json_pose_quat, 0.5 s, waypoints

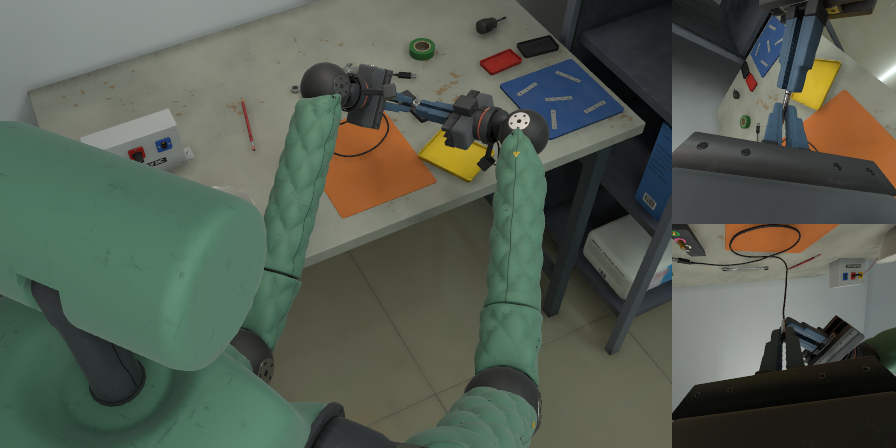R 963 43 180, 21 96 -20, -98 20 -8, 7. L 964 86 179, 66 -47 -59, -67 -1 -74, 7. Camera -128 -294 1224, 57 28 -77, 40 -92 -4
{"right": {"position": [0.963, 0.043, 0.180], "rotation": [0.508, -0.512, 0.583, 0.375], "gripper": 0.007}, "left": {"position": [0.964, 0.086, 0.179], "rotation": [0.123, -0.559, 0.693, -0.438], "gripper": 0.007}}

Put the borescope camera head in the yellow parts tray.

{"right": {"position": [0.963, 0.042, 0.180], "rotation": [0.376, -0.324, 0.706, 0.506], "gripper": 0.022}, "left": {"rotation": [0.123, -0.560, 0.692, -0.439], "gripper": 0.000}}
